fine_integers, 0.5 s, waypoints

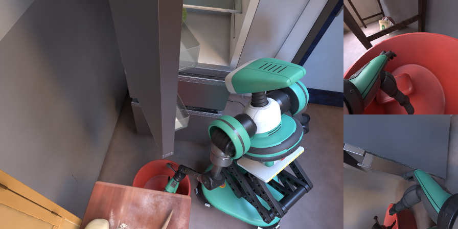R 320 -92 352, 35 93 13, 90 -30 -31, 96, tips 15 -12 123, 21 106 124, 4 106 125, -13 107 122, -28 104 102. L 302 448 169, 31 28 -91, 53 -85 -8, 96, tips 15 36 107, 21 -130 107, 4 -130 108, -13 -131 104, -30 -123 86. Camera -92 711 1809, 43 -34 -83, -59 -81 2
31978,-9189,35159,-14245,-6787,-13083,9600,1493,-1202,12307,2112,10563,12425,394,10632,12533,-1255,10667,12163,-2812,10436,10223,30197,44801,16919,-27927,-7712,-5610,9600,1528,3584,10669,2128,-12974,10716,415,-13029,10782,-1304,-13111,10433,-3003,-12310,8577

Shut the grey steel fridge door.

32194,-9173,36033,-14194,-6841,-13153,9600,1492,-1200,12307,2112,10562,12425,393,10631,12533,-1256,10666,12164,-2813,10435,10223,28119,41596,33033,-27923,-7729,-5716,9600,1517,3606,10647,2137,-12978,10711,420,-12944,10856,-1295,-13038,10491,-3067,-12505,8302
